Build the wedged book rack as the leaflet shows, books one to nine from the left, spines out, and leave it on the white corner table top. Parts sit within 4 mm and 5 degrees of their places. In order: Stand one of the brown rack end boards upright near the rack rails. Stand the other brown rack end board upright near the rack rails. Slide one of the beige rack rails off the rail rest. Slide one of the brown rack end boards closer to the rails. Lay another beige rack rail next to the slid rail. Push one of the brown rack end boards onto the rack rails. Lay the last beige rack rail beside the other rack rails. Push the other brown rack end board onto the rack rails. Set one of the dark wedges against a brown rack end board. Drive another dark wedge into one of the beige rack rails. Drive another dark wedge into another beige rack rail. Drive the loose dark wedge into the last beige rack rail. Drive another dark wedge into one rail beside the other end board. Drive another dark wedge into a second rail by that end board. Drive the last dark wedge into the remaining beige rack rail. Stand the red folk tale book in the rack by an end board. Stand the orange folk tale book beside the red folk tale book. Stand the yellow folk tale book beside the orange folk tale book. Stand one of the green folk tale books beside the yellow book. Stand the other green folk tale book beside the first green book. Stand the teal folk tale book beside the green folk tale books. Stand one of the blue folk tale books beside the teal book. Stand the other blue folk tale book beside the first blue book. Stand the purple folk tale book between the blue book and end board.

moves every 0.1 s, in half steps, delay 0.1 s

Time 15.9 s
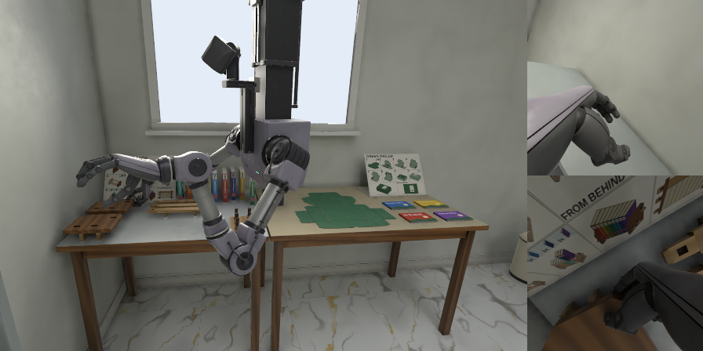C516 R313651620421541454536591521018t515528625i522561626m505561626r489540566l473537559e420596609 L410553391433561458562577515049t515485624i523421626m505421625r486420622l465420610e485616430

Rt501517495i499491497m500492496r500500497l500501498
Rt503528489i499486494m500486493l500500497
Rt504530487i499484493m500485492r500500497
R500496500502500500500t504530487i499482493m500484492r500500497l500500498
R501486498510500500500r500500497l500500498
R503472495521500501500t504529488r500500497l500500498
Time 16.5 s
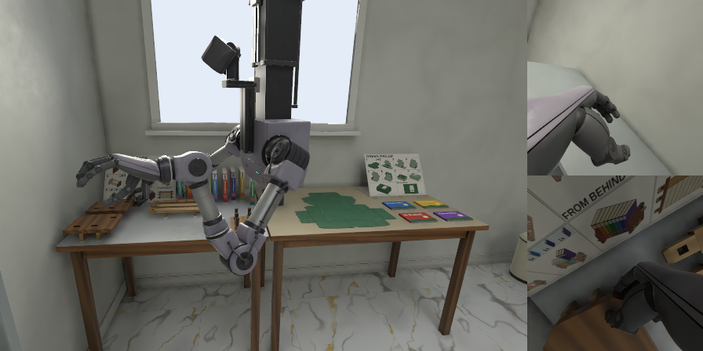C516 R313650620421542455536591522014t515532623i522560625m505560625r489540562l473537556e421597610 L410553391433561458562577515049t515485624i523421626m505421625r486420622l465420610e485616430

R502456489532498505500t503529488r500500497l500500498
R501446485541498507500
R501442477543500506500m500488495r500501497l500501498
R502444473543500506500
R503448468543500508500
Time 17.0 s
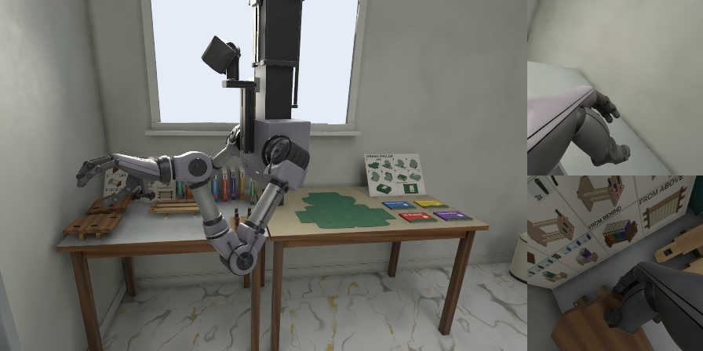C516 R314637617419551470532580551013t517531624i522560625m505558624r488541558l473538553e426603608 L410553391433561458562577515049t515485624i523421626m505421625r486420622l465420610e485616430

R504450464543500508500t500530487r500501499l500501499
R505454460543500506500
R504456456545500506500
R503460452543500506500r500501499l500501499
R504466450543498508500
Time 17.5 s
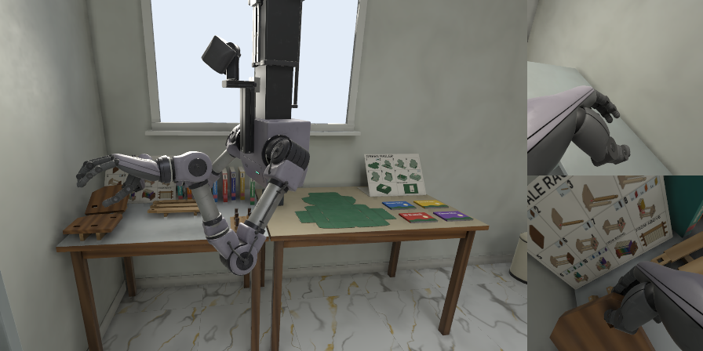C516 R315624607416554492528555579013t516531624i522560625m505558625r488542556l473539552e425611593 L410553391433561458562577515049t515485624i523421626m505421625r486420622l465420610e485616430

R506472447543498508500
R507474445545500506500
R506478441545500506500
R506484439545500506500
R508492438543500506500
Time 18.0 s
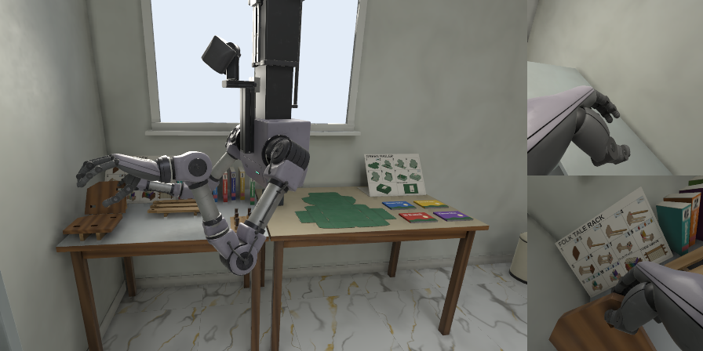C516 R317616593413548513525520595013t515531624i522560625m505559625r488543556l472540551e428617573 L410553391433561458562577515049t515485624i523421626m505421625r486420622l465420610e485616430

R506496441541500507500
R505500452534498506500
R502502467524498505500
R500502484513500501500
hold
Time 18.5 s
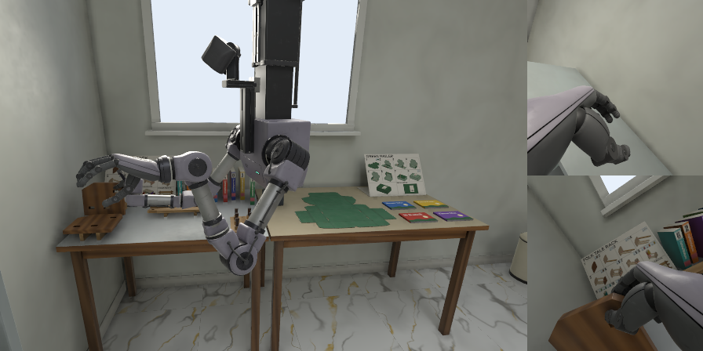C516 R319615581411538526525492597013t515531624i522559625m505559625r488543555l472540551e430619564 L410553391433561458562577515049t515485624i523421626m505421625r486420622l465420610e485616430

hold
hold
hold
R502502489
R501502479
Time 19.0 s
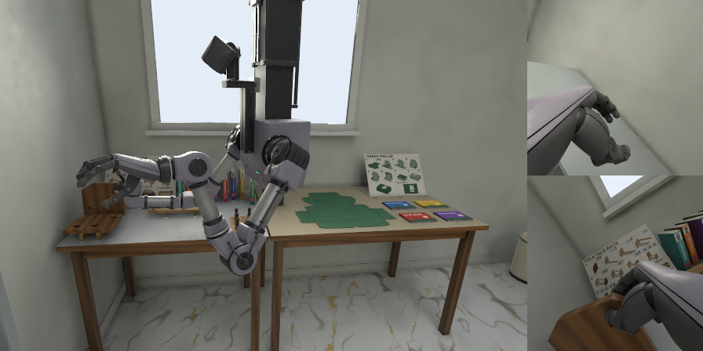C516 R319615580411538526525492597013t514531624i522559625m505559625r488543555l472540551e430619563 L410553392433561458562577515049t515485624i523421626m505421625r486420622l465420610e485616430

R500502484
Rm500486493
hold
hold
Rt503523492i499488495m500489495
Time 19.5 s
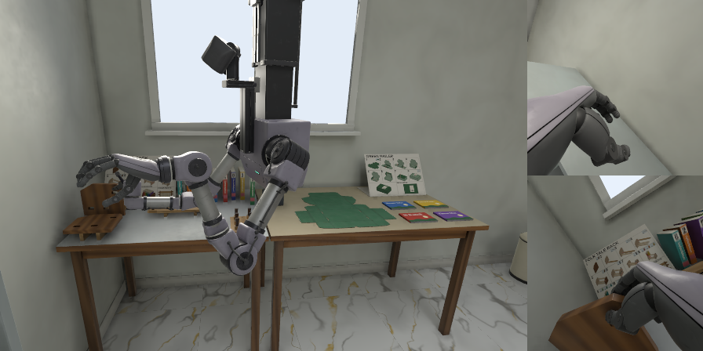C516 R319615578411538526525492597013t514531624i521559625m505559625r488543555l472540551e430619561 L410553391433561458562577515049t515485624i523421626m505421625r486420622l465420610e485616430

Rt501508498i500496499m500496499
Rt500499500i500501500m500501500
hold
R500502500i500501500
Rt500500499i500501500m500501500
Rt500498500i500503500m500503500
Rt500494500i501508500m500508500r500499503l500499502
Rt501491501i501510500m500510500r500499505l500499504
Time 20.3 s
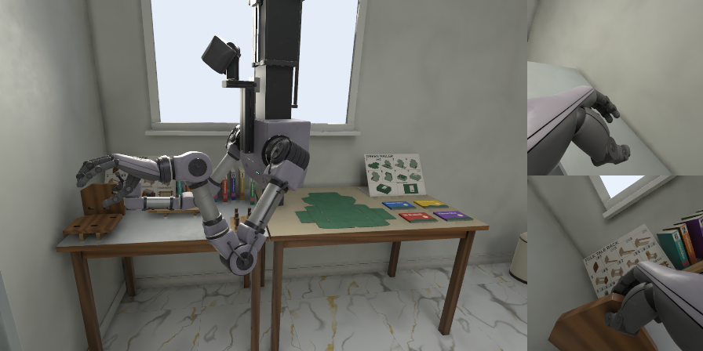C516 R319616578411538526525492597020t514528624i522562625m505563626r488543556l472540551e430619561 L410553391433561458562577515049t515485624i523421626m505421625r486420622l465420610e485616430

Rt501491500i501511500m500510500r500499506l500499504
Rt501495500r500499506l500499505
Rr500499505l500499504
Rr500499504l500499504
hold
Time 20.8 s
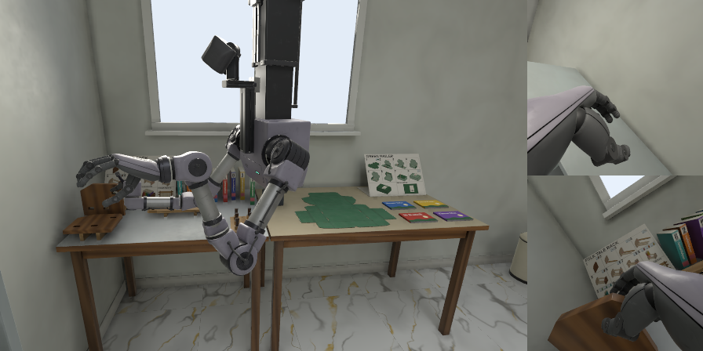C516 R319616578411538526525492597041t515519624i523574625m505574626r489541564l473538558e430619561 L410553391433561458562577515049t515485624i523421626m505421625r486420622l465420610e485616430

Rt500501500
R504496501498496492500
R506490501496492483500
R509482502493490471500
R507476502491488463500
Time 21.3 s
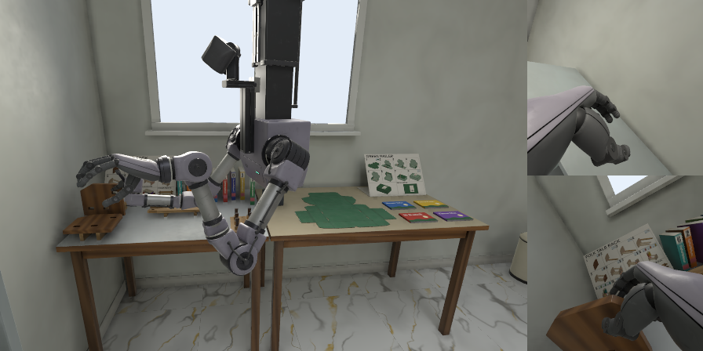C516 R321614578416549521519492598040t515519624i523574625m505574626r489540566l473538559e430619562 L410553391433561458562577515049t515485624i523421626m505421625r486420622l465420610e485616430

R488478501487484456500
R469486501487482454500
R455490501489484453500
R451492502489484453500
R440498500488484458500
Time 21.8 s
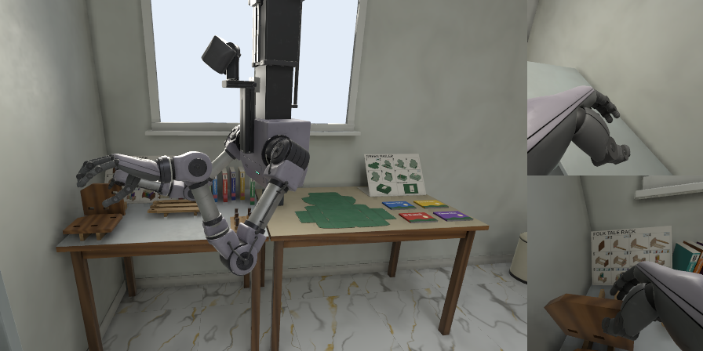C516 R313612578442582502501499600040t515519624i523575625m505574626r489540566l473538559e415606562 L410553391433561458562577515049t515485624i523421626m505421625r486420622l465420610e485616430

R432506500489486464500
R440506500493490473500
R456506498496494483500
R479506499498498490500
R494502499
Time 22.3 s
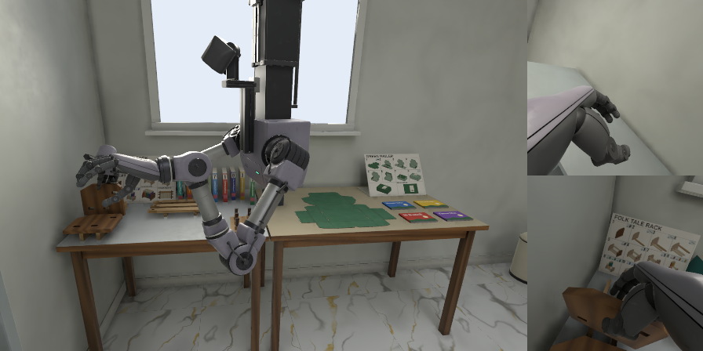C516 R301614577463593492493506600040t515519624i523575625m505574626r489540566l473538559e401583558 L410553391433561458562577515049t515485624i523421626m505421625r486420622l465420610e485616430

hold
R500500500500500502500
hold
hold
Rt500503500i500496500m500496500
Rt500504500i500495500m500494500
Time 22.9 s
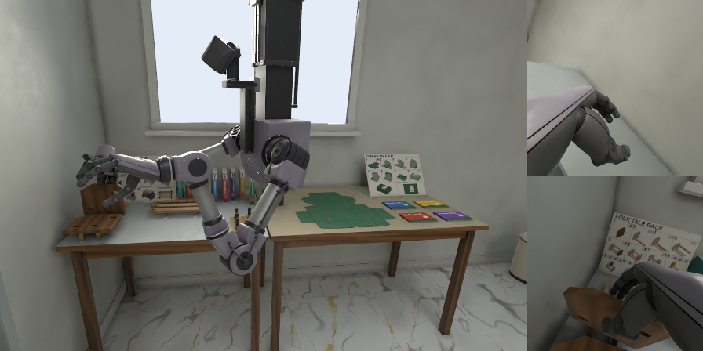C516 R301614577463593492493506600040t515520624i523574625m505574626r489540566l473538559e401583558 L410553391433561458562577515049t515485624i523421626m505421625r486420622l465420610e485616430

Rt500504500i500495500
Rt500504500i500495500m500494500
Rt500503500i500495500m500494500
Rt500503500i500495500m500494500
Rt500503501i500495500m500494500
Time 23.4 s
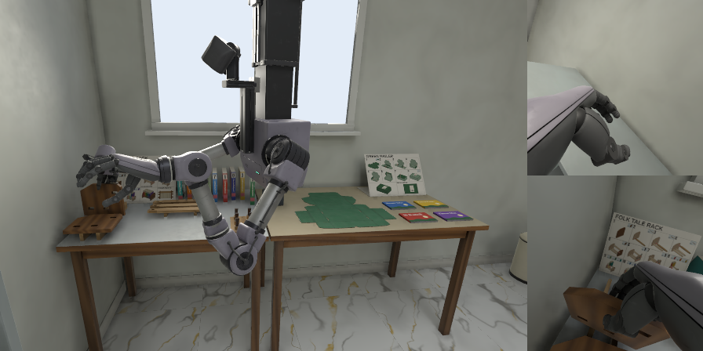C516 R301614577463593492494506600026t515525624i522566625m505565626r489540566l473538559e401583558 L410553391433561458562577515049t515485624i523421626m505421625r486420622l465420610e485616430

Rt500503500i500495500m500494500
Rt500504500i499495500m500494500
Rt500506500i499494500m500494500
Rt500501500i499494500m500499499
Ri499494500
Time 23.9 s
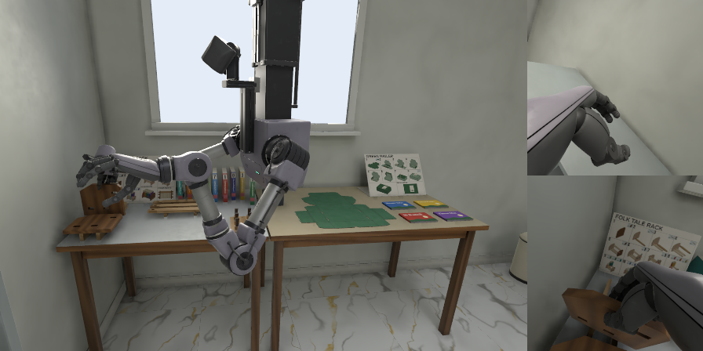C516 R301614577463593492493506600016t515528625i521559626m505558627r489540566l473538559e401583558 L410553391433561458562577515049t515485624i523421626m505421625r486420622l465420610e485616430

Rt501509498i500497499m500494498
Rt502522493i499492496m500489496r500500498l500500498
Rt504534487i499487494m500484493r500500497
Rt504535485i499484493m500483491l500500497
R500492500t504534486r500500497
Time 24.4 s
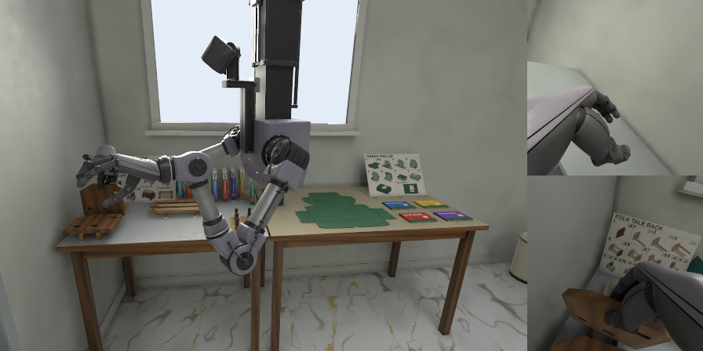C516 R301614577463593492493506600013t515530624i521557625m505557626r489540564l473538558e401583558 L410553392433561458562577515049t515485624i523421626m505421625r486420622l465420610e485616430

R500480500r500500497l500500498
R506466501500490500500m500482490l500500498
R518460506500474500500r500500497l500500498
R533466508500460500500
R544476512500448500500r500501497l500501498
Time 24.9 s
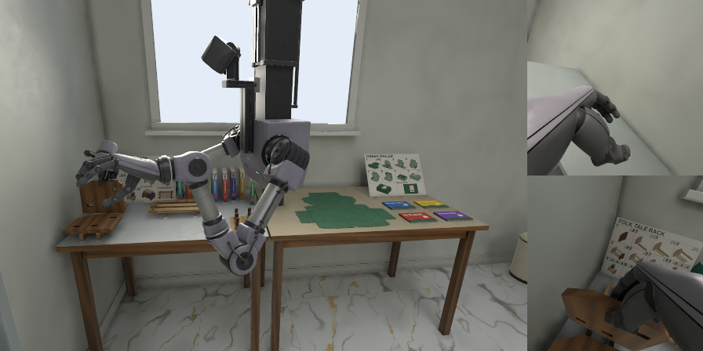C516 R304607577465593487481506598012t514530624i521557625m505557626r489540559l473538555e404591563 L410553391433561458562577514049t515485624i523421626m505421625r486420622l465420610e485616430

R546484511498442500500
R546488511498438500500
R546490510500440500500r500501499l500501498
R547490509500438500500
R547492509500438500500
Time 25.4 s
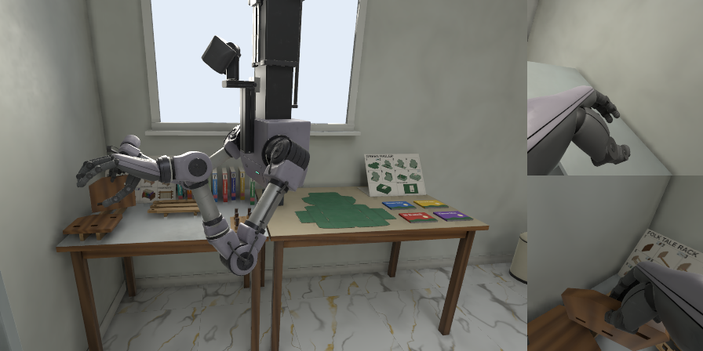C516 R317604579476593471433505574012t514530624i521557625m505557626r488542557l473539552e415604586 L410553391433561458562577515049t515485624i523421626m505421625r486420622l465420610e485616429

R546494511500438500500
R546494510498438499500
R547494509498438499500
R547496509498438499500
R547498507498440499500
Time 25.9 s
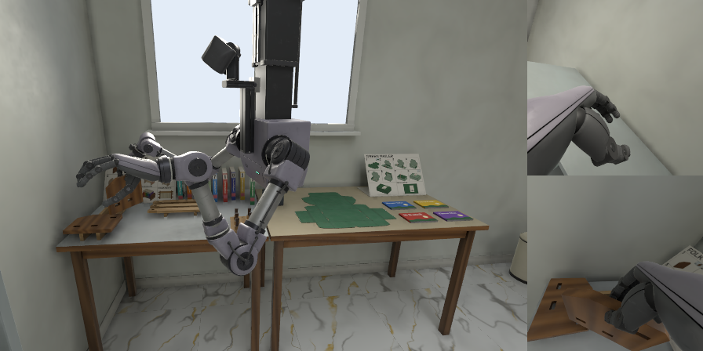C516 R331604581496593464403505525012t514530624i521557625m505557626r488542556l472539551e427596619 L410553391433561458562577514049t515485624i523421626m505421625r486420622l465420610e485616429

R547498507498440500500
R547500507498440500500
R547500507498440499500
R547500507498440499500
R547502507498440500500
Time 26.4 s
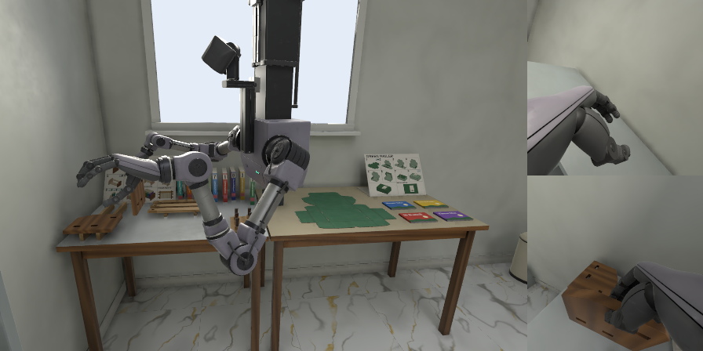C516 R345605582517593467405506468012t514530624i521557625m505557626r488542556l472539551e435575638 L410553391433561458562577515049t515485624i523421626m505421625r486420622l465420610e485616430

R549504507500440500500
R550504504500440498500
R552506504500440498500
R552506504500440498500
R554508503500440498500
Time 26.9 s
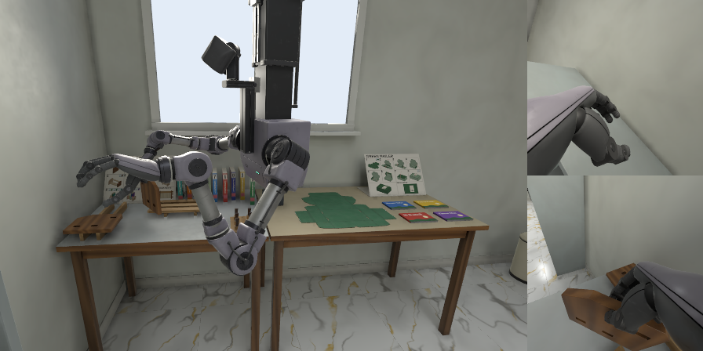C516 R360607584532593482437506422012t514530624i521557625m505557626r488542556l472539551e434572638 L410553391433561458562577515049t515485624i523421626m505421625r486420622l465420610e485616430

R554508503500442498500
R554508501500442498500t505533486m500481489r500501499l500501500
R546506501500450498500
R533504502500466498500
R519502502500480500500
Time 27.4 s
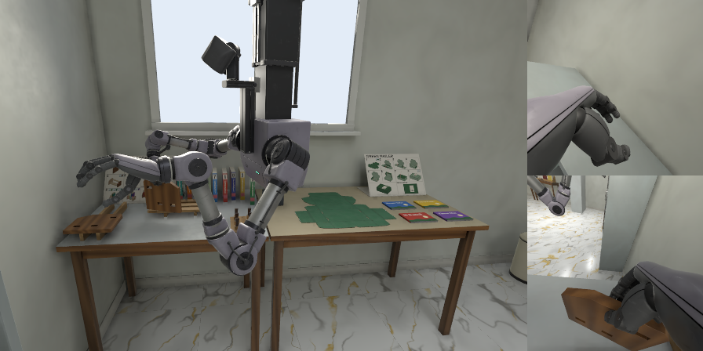C516 R374610585537593500483506402012t515530624i521557625m505557626r488543556l472540551e433576636 L410553391433561458562577515049t515485624i523421626m505421625r486420622l465420610e485616430

R507500502500492500500
hold
hold
B500500499
B499501493
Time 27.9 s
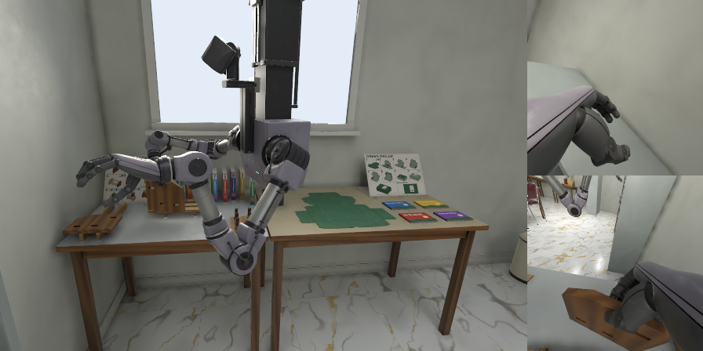C516 R376610585537593502489506401012t515530624i521557625m505557626r488543556l472540551e433577636 L410553391433561458562577515049t515485624i523421626m505421625r486420622l465420610e485616430

B497504482
B496507469
B495510456
B493513446
B492515437
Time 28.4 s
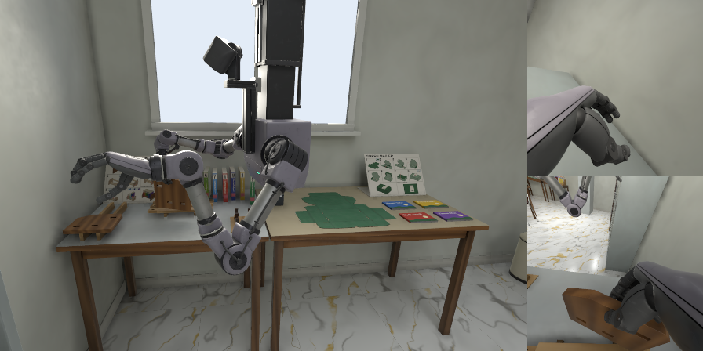C516 R386610597537593497478506403012t515530624i521557625m505557626r488543556l472540551e453577642 L399553401429561465563577508049t515485624i523421626m505421625r486420622l465420610e477616431

B492516432
B492517428
B491518425
B491517426
B492517428
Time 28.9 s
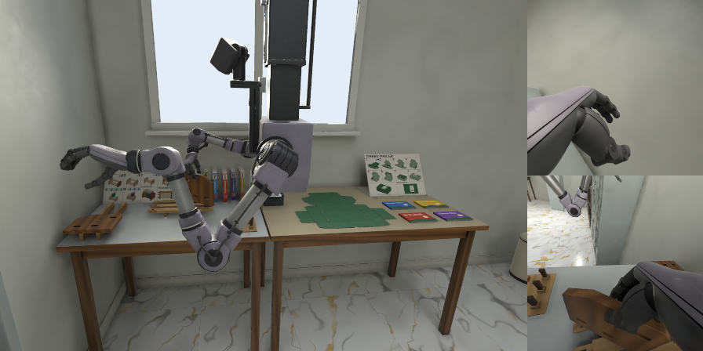C516 R419610620535593488453506412012t515530624i521557625m505557626r488543556l472540551e495577646 L379553428422561486563577490049t515485624i523421626m505421625r486420622l465420610e461616437

B493515435
B493513443
B494511452
B495509462
B497506475
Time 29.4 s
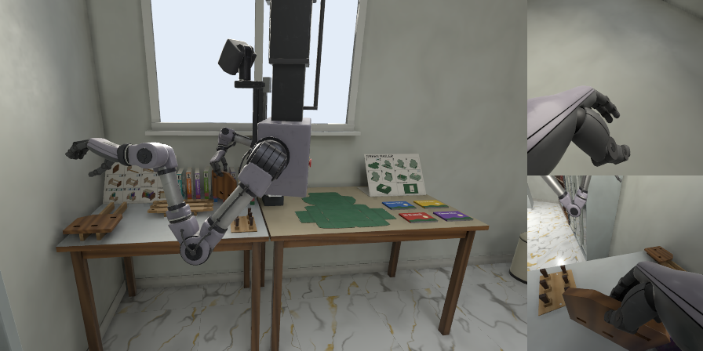C516 R450610633531593480434506425012t515530624i521557625m505557626r488543556l472540551e527577641 L367553454421562503559577477049t515485624i523421626m505421625r486420622l465420610e450616443

B499502489
hold
hold
hold
hold
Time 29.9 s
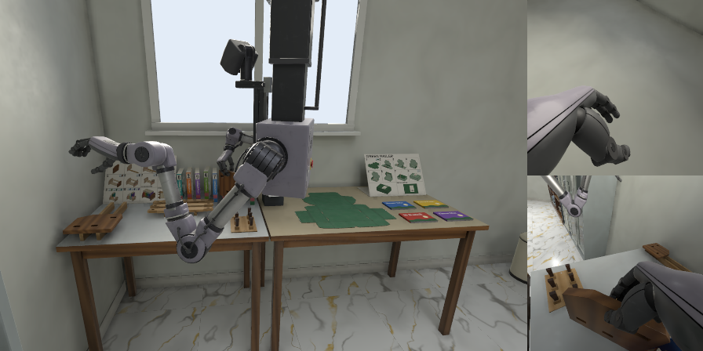C516 R454610634531593479432506427012t515530624i521557625m505557626r488543556l472540551e530577641 L366553458421561506558577475049t515485624i523421626m505421625r486420622l465420610e449616444

hold
R497518497m500480488
R494540495499500502500
R495552493497500503500
R497548495497498503500
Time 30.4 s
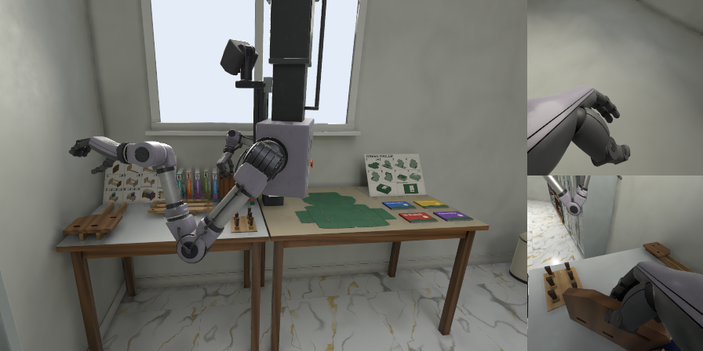C516 R453616633530593478432505427012t515530624i521557625m505557626r488543556l472540551e530582639 L366553458421561506558577475049t515485624i523421626m505421625r486420622l465420610e449616444

R497536497
R496522499
R497510500t504532487
hold
hold
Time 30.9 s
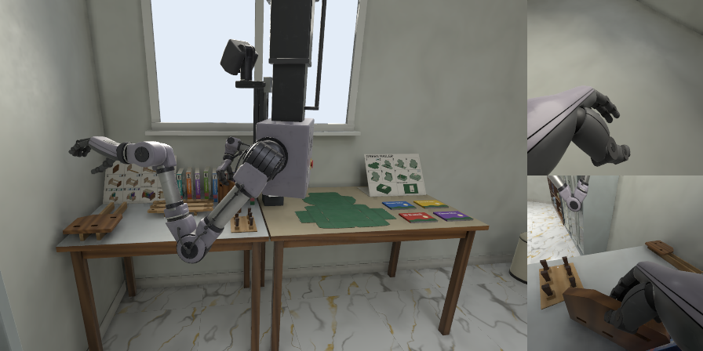C516 R453624632529593478432504426012t515530624i521557625m505557625r488543556l472540551e529586637 L366553458421561506558577475049t515485624i523421626m505421625r486420622l465420610e449616444

R500498500
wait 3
R500500500t502520494i499491497m500488494
Rt500504499i500498499m500498499
Rt500499500i500501500m500501500
hold
Rt500500499i500501500m500501500
Rt500499500
Rt500497500i500504500m500504500
Rt500494500i501509499m500510499r500498504l500499503
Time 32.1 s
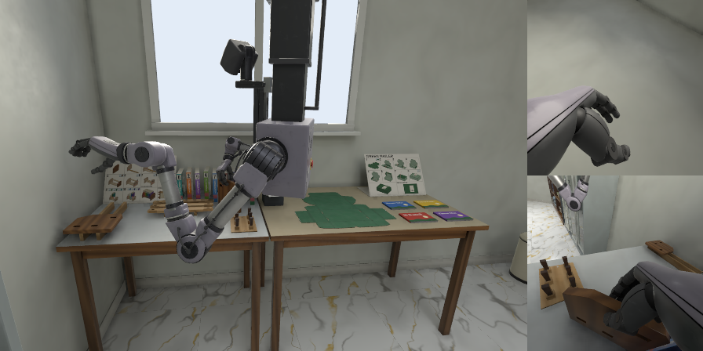C516 R453624632529593478432504426018t515527625i522560626m505560626r488543556l472540551e529586637 L366553458421561506558577475049t515485624i523421626m505421625r486420622l465420610e449616444

Rt500493500i501511500m500512499r500499505l500499504
Rt500492500i501512500m500512500r500500506l500499504
Rt500493500i501509500m500509500r500499506l500499504
Rt500496500l500499504
Rt500499500r500498504
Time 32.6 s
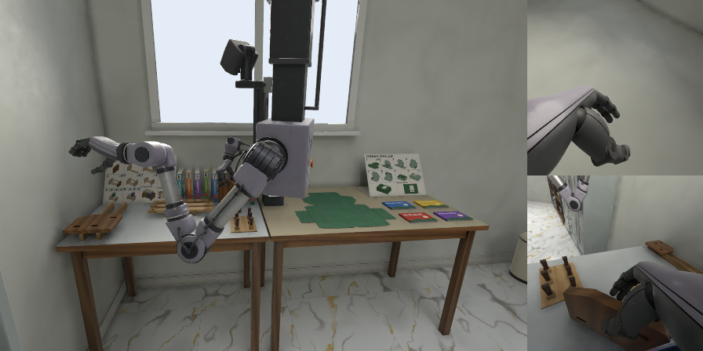C516 R453624632529593478432504426044t515517625i523575625m505575625r489541564l473538557e529586637 L366553458421561506558577475049t515485624i523421626m505421625r486420622l465420610e449616444

Ri500501500l500499502
R500492500
R500470500
R500452503
R500448503
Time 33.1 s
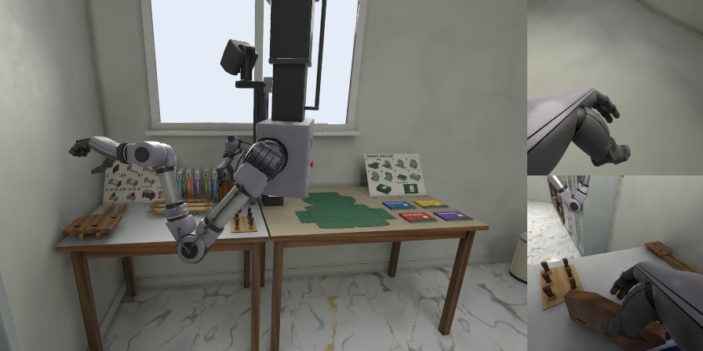C516 R453618633529593478432504426044t515517625i523576625m505576625r489540566l473537559e529582638 L366553458421561506558577475049t515485624i523421626m505421625r486420622l465420610e449616444

R500460500
R501480498
hold
hold
hold
hold
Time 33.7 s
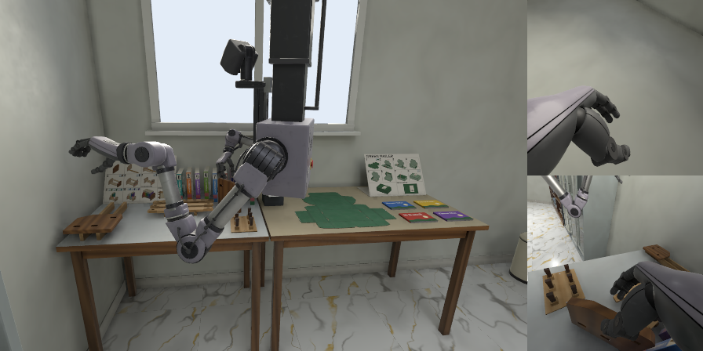C516 R453613633529593478432504426044t515517625i523576625m505576625r489540566l473537559e529579640 L366553458421561506558577475049t515485624i523421626m505421625r486420622l465420610e449616444

hold
R498500499
hold
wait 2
R500502500 B500501502
B501503510
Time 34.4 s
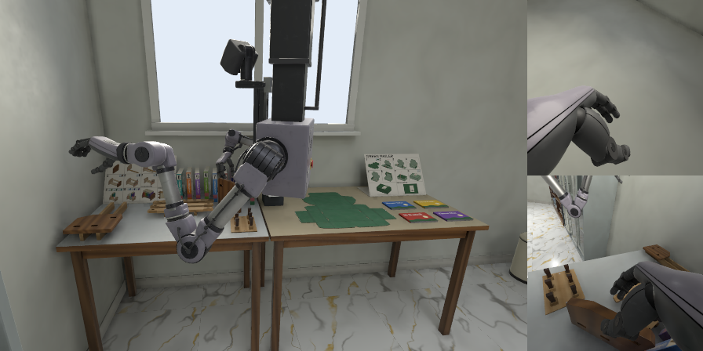C516 R452613632529593478433504426044t515517625i523576625m505576625r489540566l473537559e529579639 L366553458421561506558577475049t515485624i523421626m505421625r486420622l465420610e449616444

R498500499 B503506523
B504509537
B505512549
B506515558
B506517565
